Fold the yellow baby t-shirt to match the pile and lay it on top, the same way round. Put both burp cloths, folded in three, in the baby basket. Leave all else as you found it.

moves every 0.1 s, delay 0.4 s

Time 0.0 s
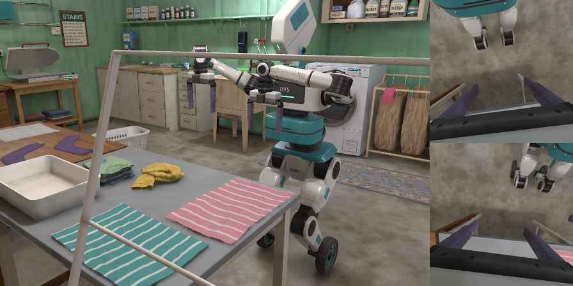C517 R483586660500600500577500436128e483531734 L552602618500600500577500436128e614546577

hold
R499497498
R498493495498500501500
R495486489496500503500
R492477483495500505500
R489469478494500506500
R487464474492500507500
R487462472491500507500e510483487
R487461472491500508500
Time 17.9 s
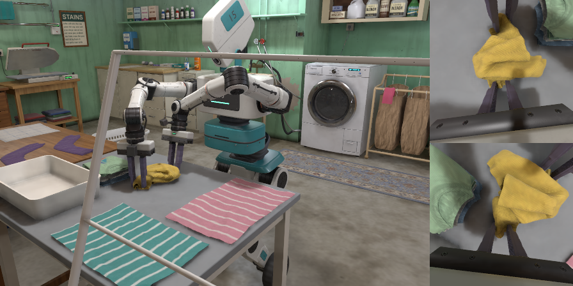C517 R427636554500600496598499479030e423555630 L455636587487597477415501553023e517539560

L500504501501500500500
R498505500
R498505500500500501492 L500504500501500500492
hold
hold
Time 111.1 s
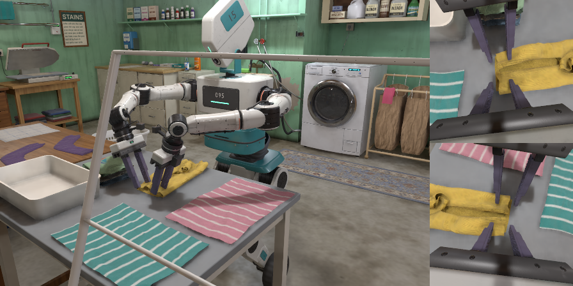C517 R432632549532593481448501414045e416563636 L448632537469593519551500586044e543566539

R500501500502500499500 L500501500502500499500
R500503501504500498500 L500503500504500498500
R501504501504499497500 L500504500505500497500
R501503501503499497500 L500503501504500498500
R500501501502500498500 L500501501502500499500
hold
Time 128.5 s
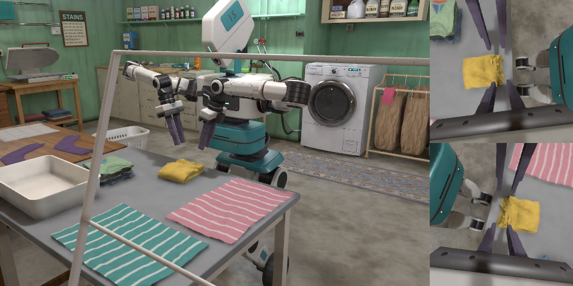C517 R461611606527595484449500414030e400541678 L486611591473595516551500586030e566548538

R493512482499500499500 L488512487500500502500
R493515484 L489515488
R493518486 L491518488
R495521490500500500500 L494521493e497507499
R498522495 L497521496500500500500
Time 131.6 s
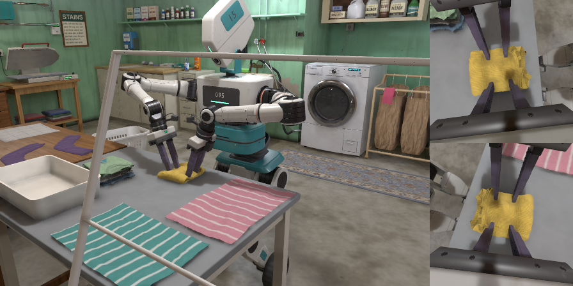C517 R456634590529594482449500414041e400553665 L475634579470594517551500586042e562561536

R500504500 L500502500
hold
R499504500501500500515 L500502500500500499515
hold
L499503500
R500503500
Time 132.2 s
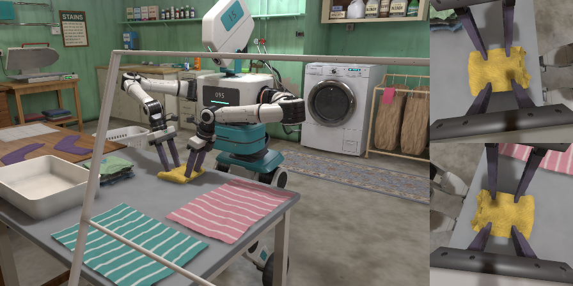C517 R456634590529594482449499414055e400553665 L475634579470594517551501586055e563561536

R500503500500500500516 L500502500501500500515
hold
hold
hold
R500503500501500500515 L499503500500500500515
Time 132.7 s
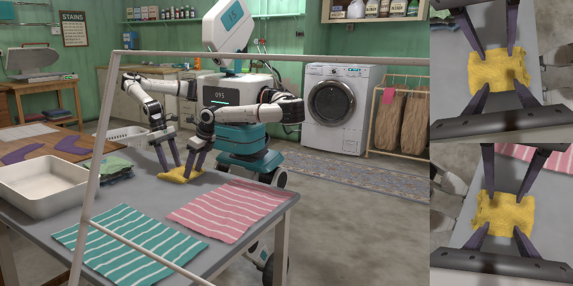C517 R455634590529594482449500414078e400553665 L475634579471594517551500586078e562561536

hold
R500503499 L500502501
hold
R500503499500500500515 L500503500500500500515
hold
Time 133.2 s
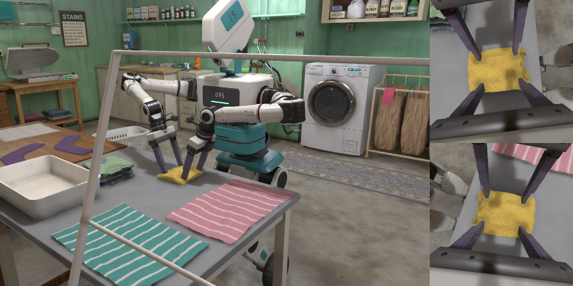C517 R455634590529594483449500414097e400553665 L475634579470594517551500586097e562561536

hold
hold
hold
L499503500
hold
hold
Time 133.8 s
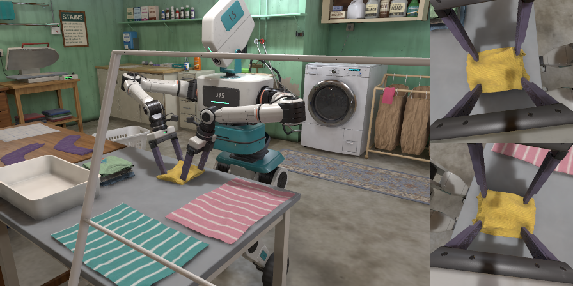C517 R456634590529594482449499414111e400553665 L475634579470594517551500586112e563561536

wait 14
R499503500 L500502500
L501502499500501500500
R498502501501499499500 L501502499500502499500
R497502501 L501502499
R496503501501499500500 L502502499500502500500
R497502502501499500500 L503502498
R497502502501499500500 L502502498501502499500
R497503502
hold
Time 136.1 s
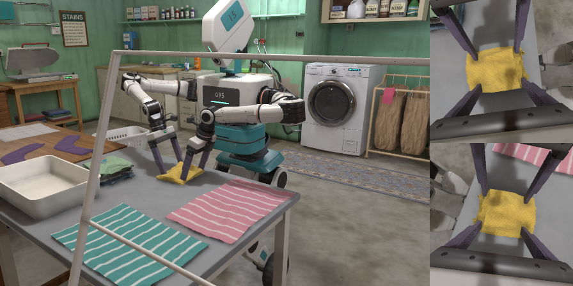C517 R455634590530594483451500413111e400554666 L475634578471594518553500585112e563562536

L501502500
hold
hold
R498498501 L500498500
R498493501 L500492500
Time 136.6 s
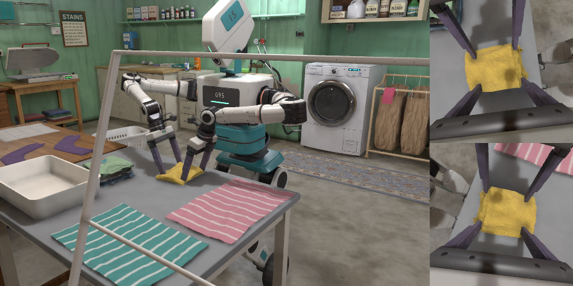C517 R454634590530594483452500412112e400554667 L476634578471594519555500584112e564562536

R499484501 L500484500
R500476500500500500497 L500477500500500500495
R501476500501500501500 L501475499499500499500
R502481501501501502490 L503476497499500498485
R506486502501502504500 L508478490498499497500
R510490503501502506483 L515481482497498496475
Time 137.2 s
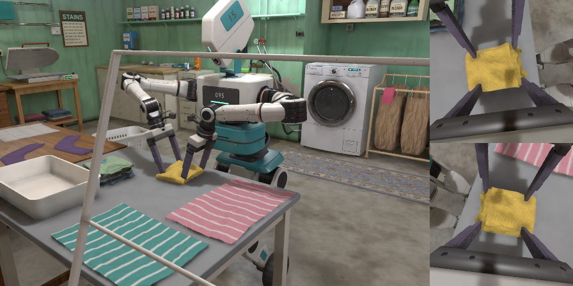C517 R454629591530594484452500412112e400551668 L476629578472594519555500584112e564559536

R513492504501502506500 L520483477497498495500
R515494506502502506493 L522485474497498495490
R515497505502502506500 L522487473497499495500
R514499504502502506495 L522489474497500495493e516492503
R512501504501502506500e512485487 L520490475497502496500
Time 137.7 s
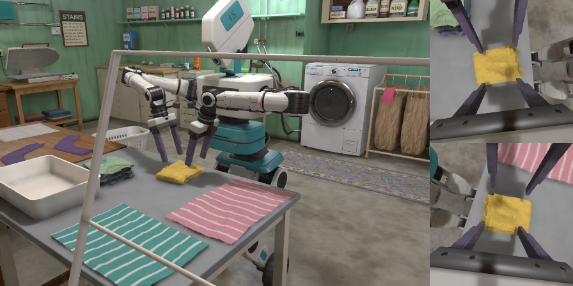C517 R457620592523596484450498414095e403544665 L481617572476596515553500585087e569553537

R511501504501502506494 L519490476497504497494
R511502504501501506500 L519491475498505497500
R510504504501501506495 L518492474498505496493
R509506503501501507500 L518493474497505496500
R509506503502501507495 L518493474497504497494
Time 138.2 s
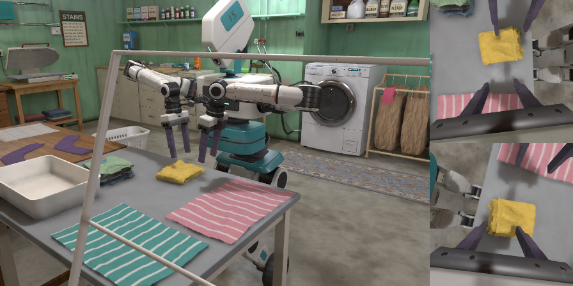C517 R464619595510599486446494416077e409536658 L493610558484598510554500584064e578550538

R509507503502501506500 L516495475498504497500
R507507503501501505500 L514496479498504497500
R504505502500500503500 L510498485
R503503501 L505499491499501499500
R501502500500500501500 L502500496
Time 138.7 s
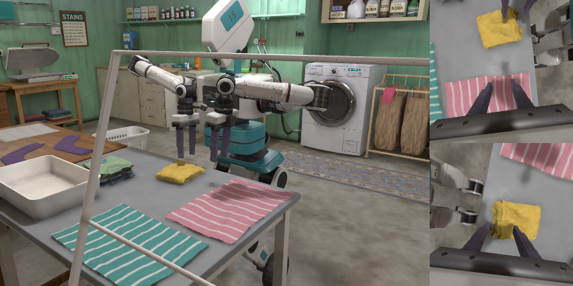C517 R470622597497599489446489417067e417531648 L504605544491599507561500579051e584551539

R500501500
hold
L500500500
hold
R500502498
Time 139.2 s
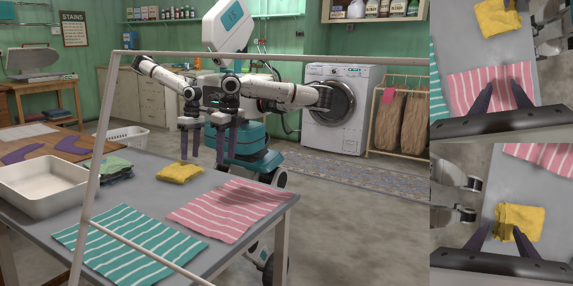C517 R472624597492599489446487417067e420530646 L508605538494600506564499577051e585551539

R500505497
R499510496
R499513496499500499500
R500515498
R500516500
R500512500
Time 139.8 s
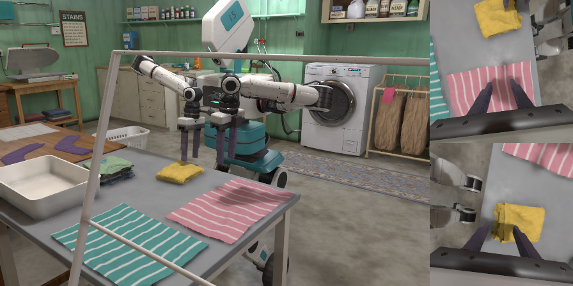C517 R472625596492599489446487417067e420532644 L508605538494600506564499577051e585551539

R501507500
R500503500
hold
hold
hold
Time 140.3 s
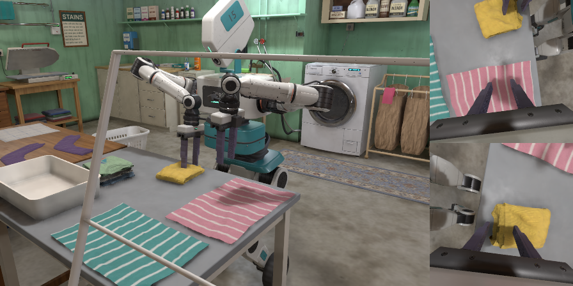C517 R471633596493599488446487417067e420535642 L508605538494600506564499577051e585551539

R500501500
R500502500
R500503500
R500503500
R500503500
R500503500
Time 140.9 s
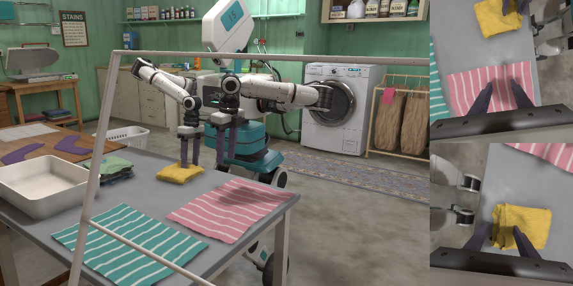C517 R471633596493599488446486417067e419535642 L508605538494600506564499577051e585551539

R500504500
hold
R501502500500499500488
R500502499
R499502498501500500477
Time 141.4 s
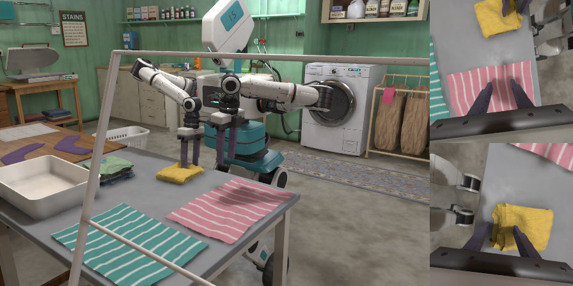C517 R471635596493599488446486417067e420536641 L508605538494600506564499577051e585551539

R498502497
R499502499500500500490
R499502499500500500490
R499503499501500499490
R499504499501500499490
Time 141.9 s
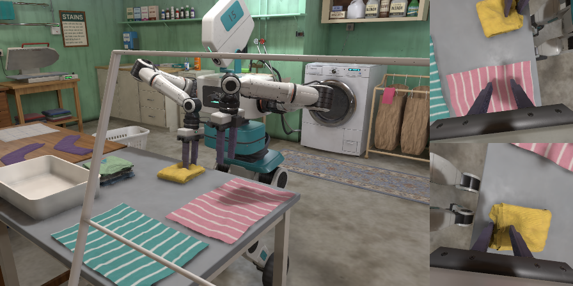C517 R471635595493599488446486417044e420537641 L508605538494600506564499577051e585551539

R499504499501500499490
R499503499501500500490
R499504500501500500491
R498504499501500500491
R498503498501500499494
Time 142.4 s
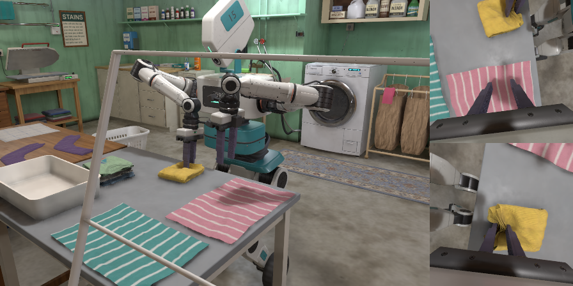C517 R470635593493599487446486417019e419537641 L508605538494600506564500577051e585551539

R498503498501500499494
R498504499
hold
hold
R499502500
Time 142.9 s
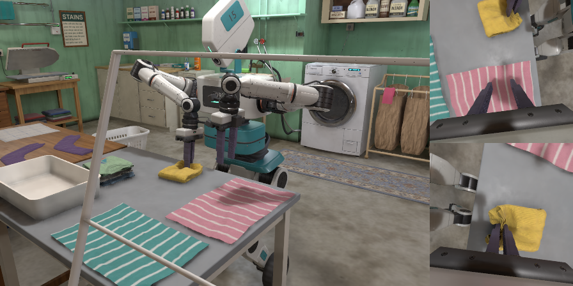C517 R470635593493599488446487417008e419537641 L508605538494600506564500577051e585551539

R499499500
R498494499500500501500
R498489498
R499484498
R498481497500500501500
R497481496
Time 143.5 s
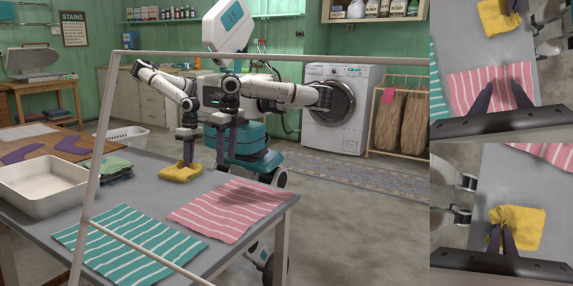C517 R470633593493599488446486417008e419536642 L508605538494600506564499577051e585551539

R496482495
R496482493
R495482492
R494484492
R494488493
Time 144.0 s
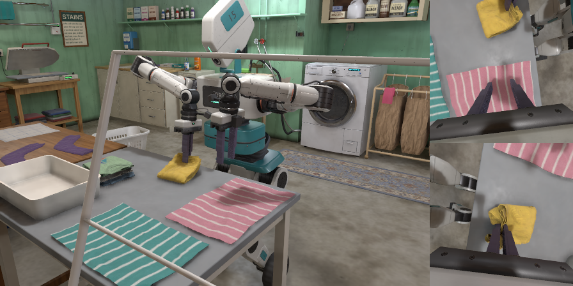C517 R468624591492599488447486417008e419533644 L508605538494600506564499577051e585551539

R496492494
R498495496
hold
hold
hold
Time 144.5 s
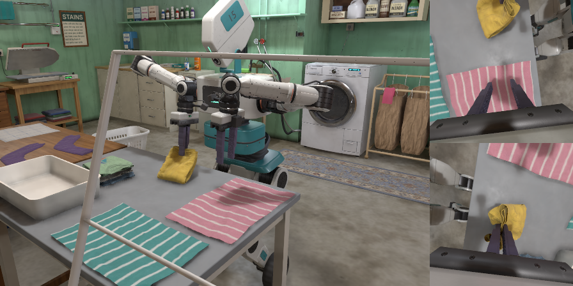C517 R465616586492599488446486417008e419531646 L508605538494600506564499577051e585551539

R500500500
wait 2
R499497499
R498494497501500499500
R495489494502499498500
R492483492504498498500
R490478490504498497500
R490476488504498497500
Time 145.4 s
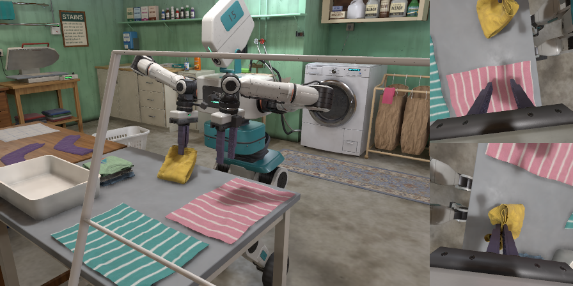C517 R465614586492599488446486417008e419531646 L508605538494600506564499577051e585551539

R489476488505498497500
R490476489505498497500
R489478492506494498500e509497492
R489479494507489498500
R489479495507486498500
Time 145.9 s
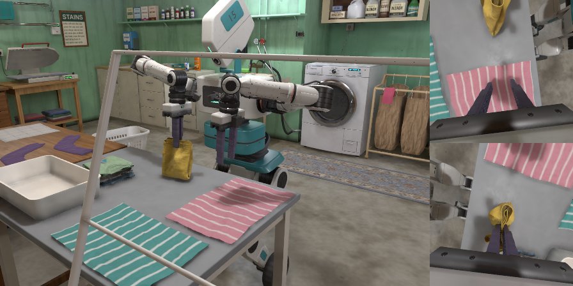C517 R460603580497600496449495414008e420531645 L508605538494600506564499577051e585551539

R487479497507486498500
R485480499507486499500
R485481501507485499500
R485483502507485498500e513497491
R484486502507485498500e515495491
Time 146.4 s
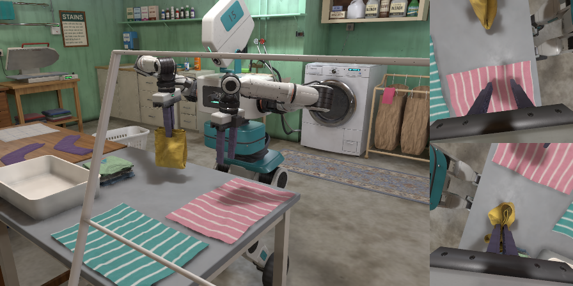C517 R454591576502600508465508407008e425531639 L508605538494600506564499577051e585551539

R483489503507485499500e515495491
R483493504507485500500e515496491
R482496503506485501500e515496492
R480497503506485502500e515495494
R479497505506485503500e515493495
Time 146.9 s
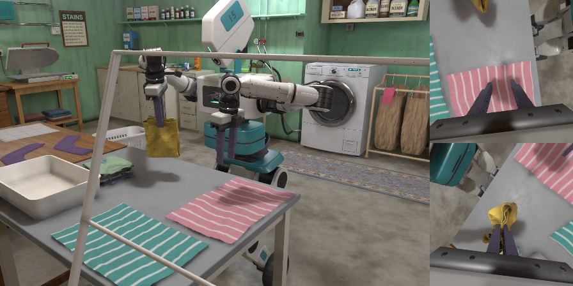C517 R445582577501597522493522403007e432529634 L508605538494600506564499577051e585551539

R479496506506485503500e513493497
R478497506506484503500e510494499
R476497506505484503500e505496500
R476498508506485503500e500498502
R475497509506485503500e497497504
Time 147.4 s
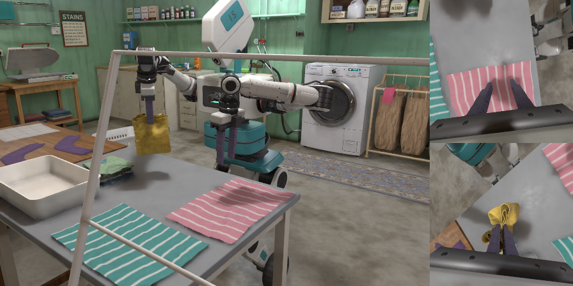C517 R434579579491594533519534408007e440527631 L508605538494600506564499577051e585551539

R474497509506485503500
R473498509506485503500
R473499510506484503500
R473498511505484503500
R474498511505486502500
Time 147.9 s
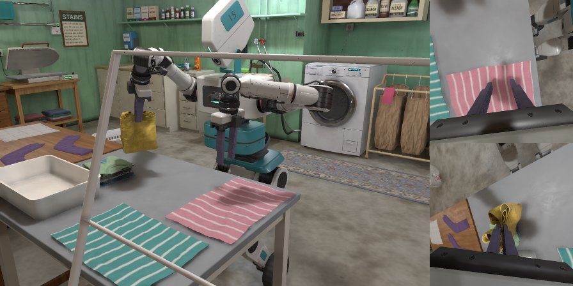C517 R421578583475589538542545421007e440525633 L508605538494600506564499577051e585551539

R476499510505488502500
R482500508504491502500
R490499505502494501500
R495499502
hold
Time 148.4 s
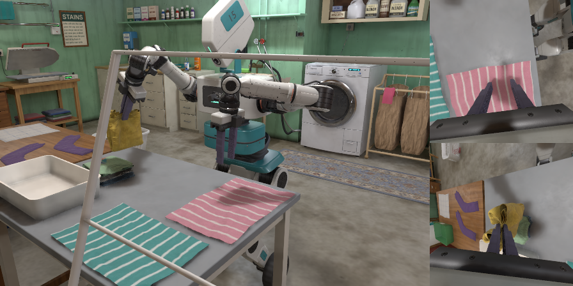C517 R406577589460584538560555441007e434522639 L508605538494600506564499577051e585551539

hold
hold
hold
hold
B503500500
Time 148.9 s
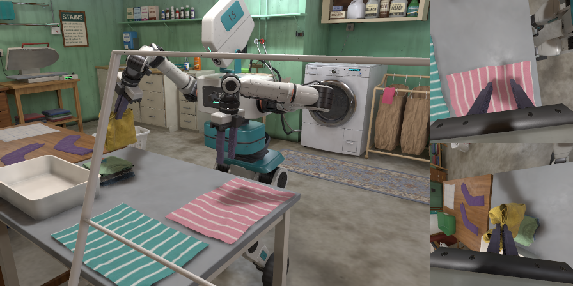C517 R402577591456582537563557447007e433521641 L508605538494600506564499577051e585551539

B514500500
B527500500
B533500500
B526500500
B511500500
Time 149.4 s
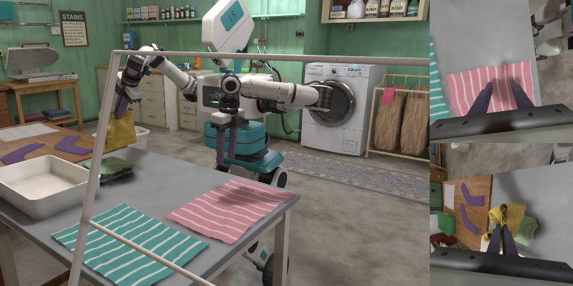C517 R401576590456582537563557447007e431521639 L507604537494600506564500577051e584551538

hold
hold
hold
hold
hold
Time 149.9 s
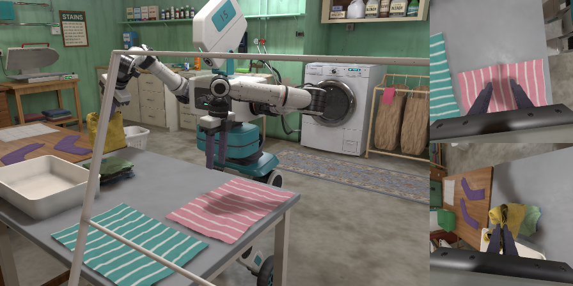C517 R393577580456582537563557447007e425521631 L499605528494600506564499577051e577551529

hold
hold
hold
hold
hold
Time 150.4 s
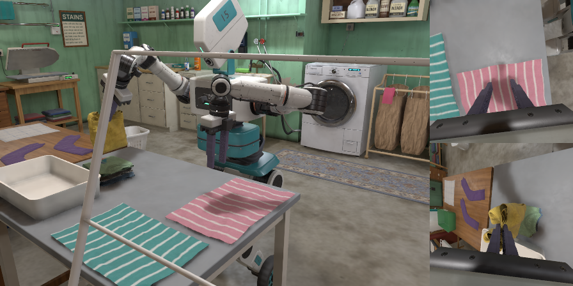C517 R394577581456582537563557447007e425521631 L500605528494600506564499577051e578551530

hold
hold
hold
hold
R497500502
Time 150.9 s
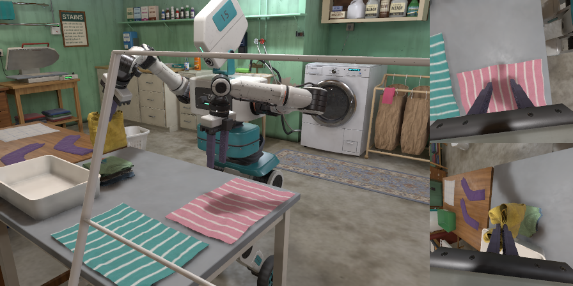C517 R394577581456582537563557447007e425521631 L500605528494600506564499577051e578551530

R493500504501500501500
R487501508502500502500
R482502511503500503500
R480504513503499503500
R480505513503499504500
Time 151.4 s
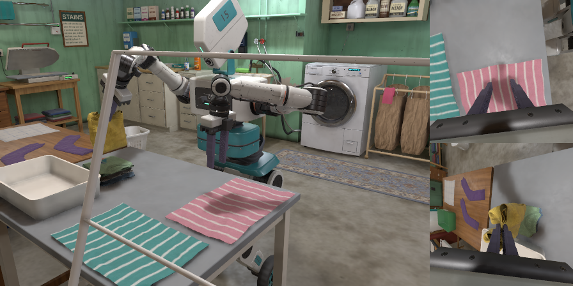C517 R393577581456582537563557447007e424521632 L500605528494600506564499577051e578551530

R482506512503500504500
R485508510504500504500
R488513508504500504500
R491519506504500505500
R494523505504499505500
